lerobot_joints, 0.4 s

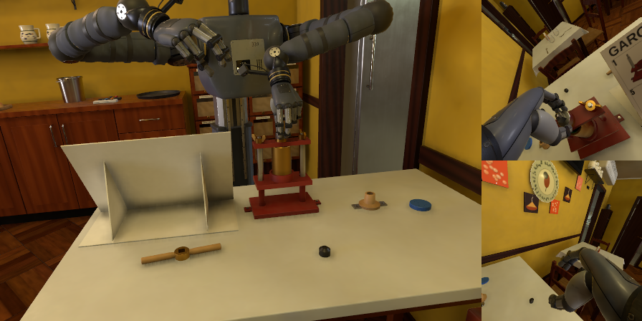R joints 110 81 -98 117 -83 36 -147, 526 -247 435, 21 54 -81, 93 15 34, 59, tips 15 10 124, 24 84 125, 6 84 125, -10 40 66, -22 39 60. L joints 99 14 -108 125 51 -79 106, 409 -35 233, 0 0 -100, -97 24 0, 25, tips 17 -26 124, 24 -67 125, 6 -66 125, -10 -40 60, -20 -40 55. Torso joints 738. Camera 1201 -457 465, -89 33 -33, 37 93 -6
{"right_j1.pos": 110.5, "right_j2.pos": 81.3, "right_j3.pos": -98.5, "right_j4.pos": 117.5, "right_j5.pos": -82.6, "right_j6.pos": 35.6, "right_j7.pos": -147.2, "right_grip.pos": 62, "right_thumb_x.pos": 14.7, "right_thumb_y.pos": 9.5, "right_thumb_z.pos": 124.3, "right_index_x.pos": 23.9, "right_index_y.pos": 83.7, "right_index_z.pos": 125.5, "right_middle_x.pos": 6.0, "right_middle_y.pos": 84.3, "right_middle_z.pos": 125.3, "right_ring_x.pos": -9.9, "right_ring_y.pos": 40.5, "right_ring_z.pos": 65.8, "right_little_x.pos": -21.5, "right_little_y.pos": 38.9, "right_little_z.pos": 59.6, "left_j1.pos": 99.1, "left_j2.pos": 14.3, "left_j3.pos": -108.0, "left_j4.pos": 125.2, "left_j5.pos": 50.7, "left_j6.pos": -79.3, "left_j7.pos": 105.8, "left_grip.pos": 26, "left_thumb_x.pos": 16.7, "left_thumb_y.pos": -26.1, "left_thumb_z.pos": 124.3, "left_index_x.pos": 24.0, "left_index_y.pos": -66.6, "left_index_z.pos": 125.4, "left_middle_x.pos": 6.4, "left_middle_y.pos": -65.9, "left_middle_z.pos": 125.2, "left_ring_x.pos": -9.5, "left_ring_y.pos": -39.9, "left_ring_z.pos": 60.5, "left_little_x.pos": -20.5, "left_little_y.pos": -39.6, "left_little_z.pos": 54.7, "t1.pos": 738.3}

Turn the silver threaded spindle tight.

{"right_j1.pos": 110.4, "right_j2.pos": 81.6, "right_j3.pos": -98.5, "right_j4.pos": 117.6, "right_j5.pos": -82.5, "right_j6.pos": 35.5, "right_j7.pos": -147.4, "right_grip.pos": 62, "right_thumb_x.pos": 14.7, "right_thumb_y.pos": 9.4, "right_thumb_z.pos": 124.3, "right_index_x.pos": 24.0, "right_index_y.pos": 84.0, "right_index_z.pos": 125.5, "right_middle_x.pos": 6.0, "right_middle_y.pos": 84.4, "right_middle_z.pos": 125.3, "right_ring_x.pos": -9.9, "right_ring_y.pos": 40.5, "right_ring_z.pos": 65.7, "right_little_x.pos": -21.2, "right_little_y.pos": 39.0, "right_little_z.pos": 59.1, "left_j1.pos": 103.3, "left_j2.pos": 24.6, "left_j3.pos": -113.8, "left_j4.pos": 123.8, "left_j5.pos": 55.0, "left_j6.pos": -45.0, "left_j7.pos": 62.7, "left_grip.pos": 9, "left_thumb_x.pos": 16.5, "left_thumb_y.pos": -55.3, "left_thumb_z.pos": 113.7, "left_index_x.pos": 21.9, "left_index_y.pos": -52.8, "left_index_z.pos": 120.8, "left_middle_x.pos": 5.7, "left_middle_y.pos": -53.2, "left_middle_z.pos": 119.8, "left_ring_x.pos": -9.5, "left_ring_y.pos": -40.4, "left_ring_z.pos": 57.8, "left_little_x.pos": -20.5, "left_little_y.pos": -39.6, "left_little_z.pos": 52.4, "t1.pos": 739.3}
